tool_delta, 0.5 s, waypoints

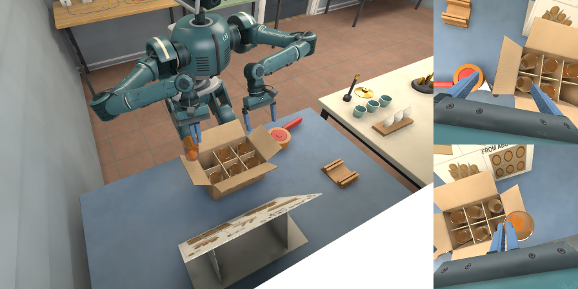R -86 644 607, 12 93 -36, -93 -3 -37, 6. L 165 692 738, 19 91 -38, -90 0 -44, 110. Base. Camera 891, -2 74 67, 100 2 0

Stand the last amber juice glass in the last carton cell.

R474443541503500492494 L500500500 B500500500
